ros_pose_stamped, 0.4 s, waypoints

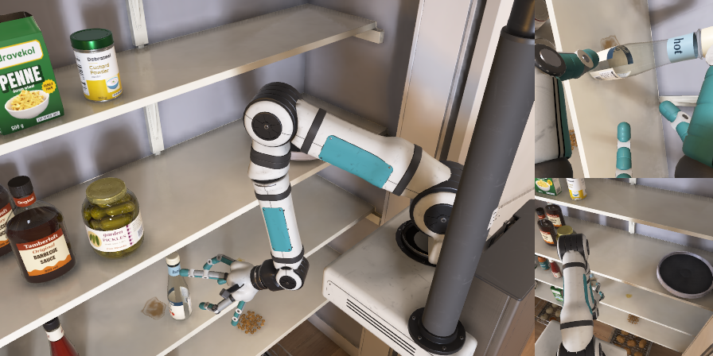R 497 256 142, 75 44 -51, 57 -81 15, 90, tips 0 -53 146, 113 -36 129, 31 43 147, -31 43 147, -111 -36 131. Camera -237 720 1081, 61 -55 -57, -67 -74 0
pose: {position: {x: 0.4966, y: 0.2557, z: 0.1420}, orientation: {x: -0.815, y: -0.297, z: -0.489, w: 0.089}}
gripper: {position: 0.0896}
thumb: {thumb_x: 0.0000, thumb_y: -0.0533, thumb_z: 0.1465}
index: {index_x: 0.1128, index_y: -0.0364, index_z: 0.1291}
middle: {middle_x: 0.0309, middle_y: 0.0426, middle_z: 0.1469}
ring: {ring_x: -0.0307, ring_y: 0.0425, ring_z: 0.1468}
little: {little_x: -0.1113, little_y: -0.0362, little_z: 0.1306}

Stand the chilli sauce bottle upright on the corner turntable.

pose: {position: {x: 0.5043, y: 0.2540, z: 0.1337}, orientation: {x: -0.809, y: -0.276, z: -0.509, w: 0.097}}
gripper: {position: 0.0898}
thumb: {thumb_x: 0.0000, thumb_y: -0.0525, thumb_z: 0.1462}
index: {index_x: 0.1132, index_y: -0.0365, index_z: 0.1296}
middle: {middle_x: 0.0306, middle_y: 0.0420, middle_z: 0.1464}
ring: {ring_x: -0.0301, ring_y: 0.0420, ring_z: 0.1464}
little: {little_x: -0.1127, little_y: -0.0374, little_z: 0.1293}
